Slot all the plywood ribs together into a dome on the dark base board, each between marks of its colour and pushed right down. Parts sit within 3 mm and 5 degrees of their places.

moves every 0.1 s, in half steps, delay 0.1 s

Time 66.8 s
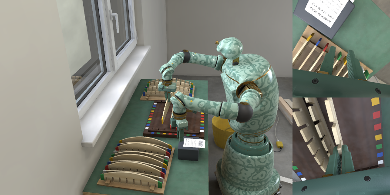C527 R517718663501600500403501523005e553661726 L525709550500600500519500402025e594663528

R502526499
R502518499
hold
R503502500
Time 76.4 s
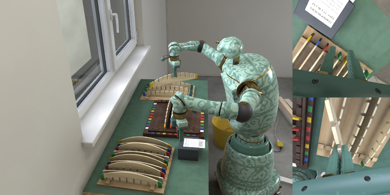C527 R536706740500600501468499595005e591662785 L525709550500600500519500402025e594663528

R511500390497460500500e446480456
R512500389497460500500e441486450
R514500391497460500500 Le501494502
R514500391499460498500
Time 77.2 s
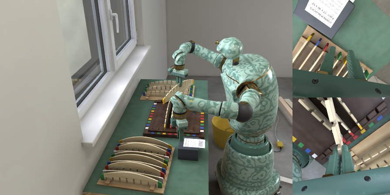C527 R540706694500600500421500562005e567655761 L525709550500600500519500402025e594663528

R512504389500462500500
R512510392498462501500
R511526397497460500500
R510542409497464500500
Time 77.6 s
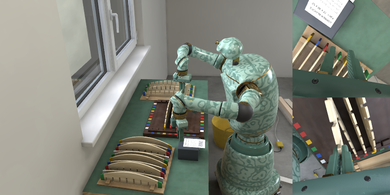C527 R543707671500600501407500537005e558654741 L525709550500600500519500402025e594663528

R506560437497478500500
R504568466
R503558488498498501500
R502542496
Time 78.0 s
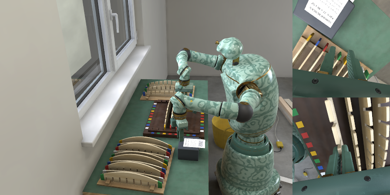C527 R544718657501600500402501520005e553660729 L525709550500600500519500402025e594663528

R502522499
hold
hold
hold
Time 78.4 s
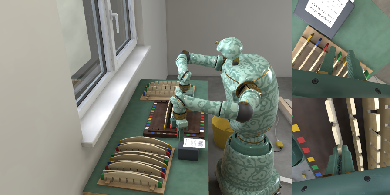C527 R544724657500600500402500520005e552663729 L525709550500600500519500402025e594663528

R502502499497500500500
R500506497
R502510499497500500500
R503510500496500501500
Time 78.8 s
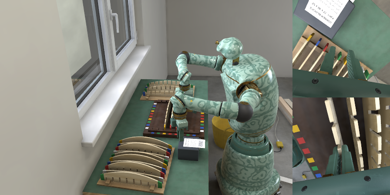C527 R544725657500600498402500520005e552664729 L525709550500600500519500402025e594663528

R502508503
R501504504
R501504504
R501504502
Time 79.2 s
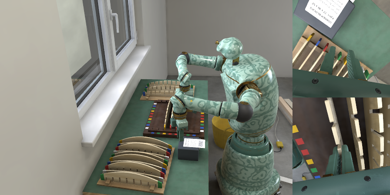C527 R544727657500600497402500520005e552666730 L525709550500600500519500402025e594663528

R501508502
R501510502502500499500
R502512499504500499500
R502514499
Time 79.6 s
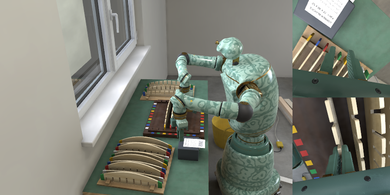C527 R544729657500600497402501520005e552667730 L525709550500600500519500402025e594663528

R502508499503500500500
hold
hold
hold
R501502502
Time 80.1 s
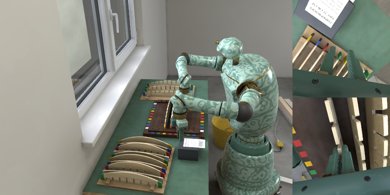C527 R544730657500600499402500520005e552667729 L525709550500600500519500402025e594663528

R500500500500500500520
hold
hold
hold
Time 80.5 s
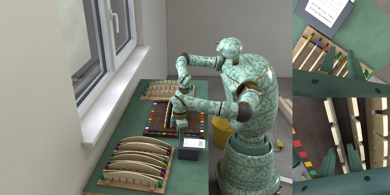C527 R544730657500600499402500520025e552667729 L525709550500600500519500402025e594663528

R503494500
R503482500
R501464502
R501444504
R500430510
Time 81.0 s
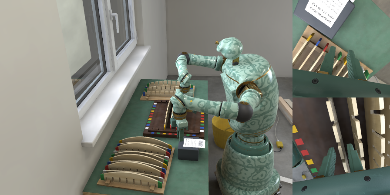C527 R544728657500600499402500520025e552665729 L525709550500600500519500402025e594663528

R496432534
R491444560502502499500
R487462578502516499500
R485476585500530500500
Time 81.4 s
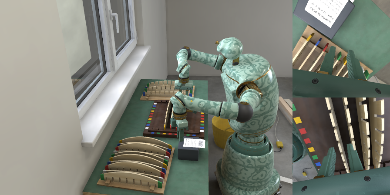C527 R543713664500600499402500520025e555656735 L525709550500600500519500402025e594663528

R484486591500538500500
R486492592502540499500
R486494592502538499500
R484496591500538500500
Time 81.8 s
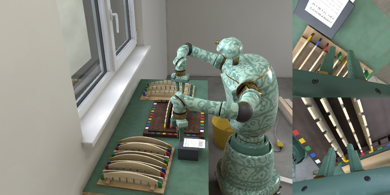C527 R540709683500600499410501544025e562656752 L525709550500600500519500402025e594663528

R484496591501538502500
R483494592503540500500
R484494591502540499500
R484496591502538499500
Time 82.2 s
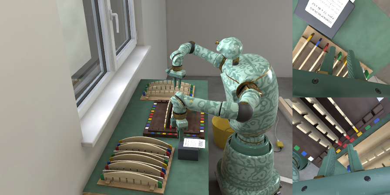C527 R536708702500600499426500568025e571657766 L525709550500600500519500402025e594663528

R484496593500538500500
R486494592500540500500
R484494591503540500500
R484494591503538500500
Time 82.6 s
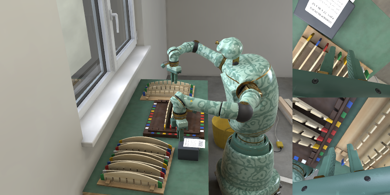C527 R533707722500600498449501586025e580659777 L525709550500600500519500402025e594663528

R484496591503538500500
R484496591502538499500
R483494589500538500500
R484494586501540502500
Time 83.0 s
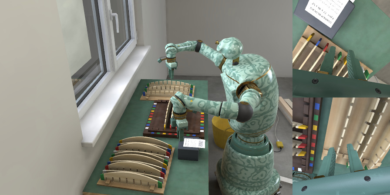C527 R529707741500600499475501597025e588661783 L525709550500600500519500402025e594663528

R488496575503538500500
R489496561502538499500
R490496546500538500500
R495498532501536502500
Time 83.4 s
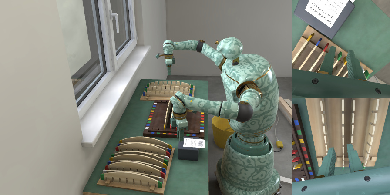C527 R527706757500600499504501600025e592662785 L525709550500600500519500402025e594663528

R498498517503524500500
hold
hold
hold
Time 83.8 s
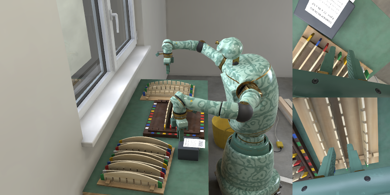C527 R526706762500600500522500598025e593663786 L525709550500600500519500402025e594663528

R500518497
R499538493
R500560490
R499574488
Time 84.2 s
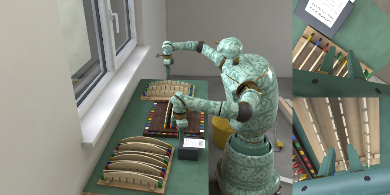C527 R526710761500600500521500598025e592664786 L525709550500600500519500402025e594663528

R497582487
R497582487498500501500
R499572493
R500558497
